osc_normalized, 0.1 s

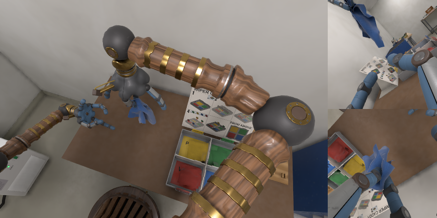R 559 -43 502, -1 1 -100, 100 9 -1, 0, tips 0 -11 183, 116 0 177, 0 8 183, -116 0 177. L 546 182 242, 0 -96 27, -100 0 0, 34, tips 0 27 179, 146 0 157, 0 -27 179, -146 0 157. Base. Camera 257 -259 1090, 45 15 -88, 31 -95 0

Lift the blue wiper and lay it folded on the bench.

[0.001, 0.000, 0.013, 0.000, 0.001, 0.095, 1.00, 0.000, 0.000, 0.000, 0.000, 0.000, 0.000, 0.000, 0.000, 0.000, 0.000, 0.000, 0.000, 0.000, -0.038, 0.010, -0.019, 0.006, -0.001, 0.66, 0.000, 0.000, 0.000, 0.000, 0.000, 0.000, 0.000, 0.000, 0.000, 0.000, 0.000, 0.000, 0.000, 0.000, 0.000]
